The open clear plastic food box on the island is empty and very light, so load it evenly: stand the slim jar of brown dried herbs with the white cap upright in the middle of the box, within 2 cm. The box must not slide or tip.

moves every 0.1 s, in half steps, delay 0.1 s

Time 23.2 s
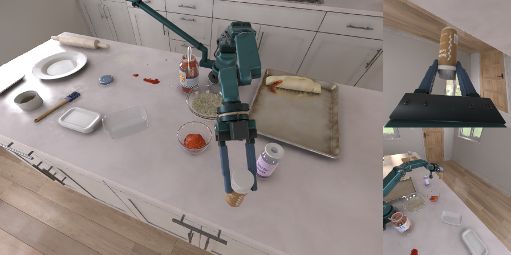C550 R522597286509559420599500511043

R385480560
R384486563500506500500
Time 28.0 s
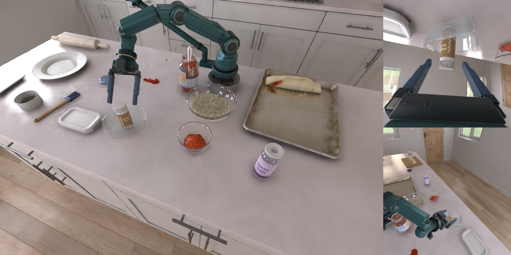C550 R437607370492559420600500490080

R506432555
R505446540
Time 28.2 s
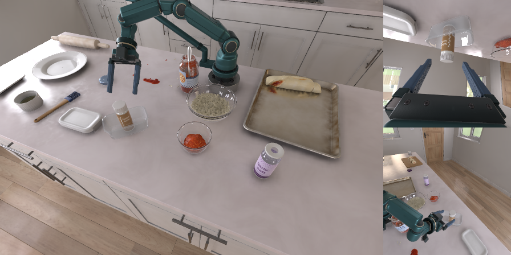C550 R437602375492559420600500490080

R503468522
R501486510
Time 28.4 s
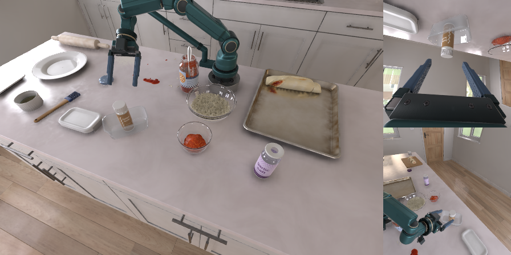C550 R437597379492559420600500490080

hold
hold
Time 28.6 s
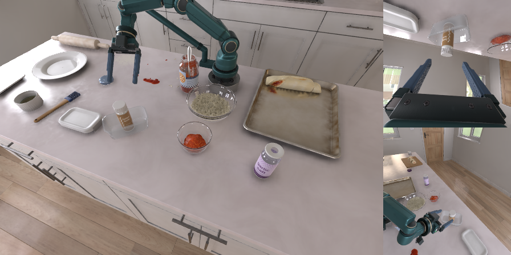C550 R438597379492559420600500490080

hold
hold
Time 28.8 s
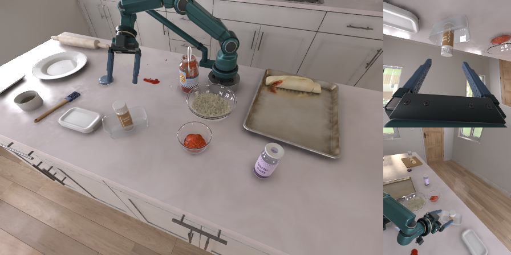C550 R438597379492559420600500490080

hold
hold
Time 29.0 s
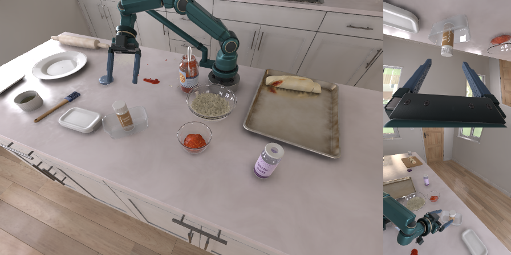C550 R438597379492559420600500490080

hold
hold
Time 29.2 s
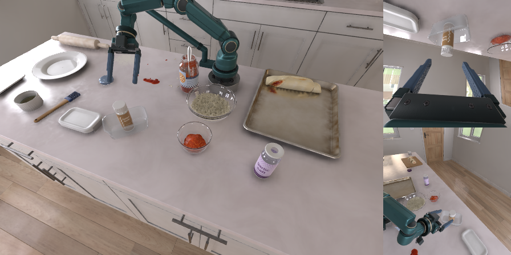C550 R438597379492559420600500490080

hold
hold
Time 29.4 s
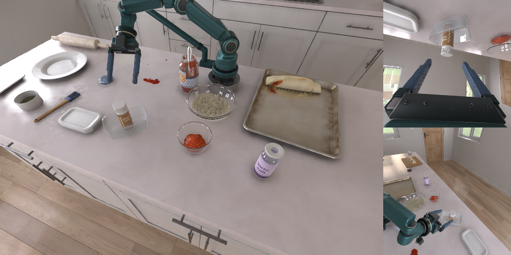C550 R438597379492559420600500490080

done
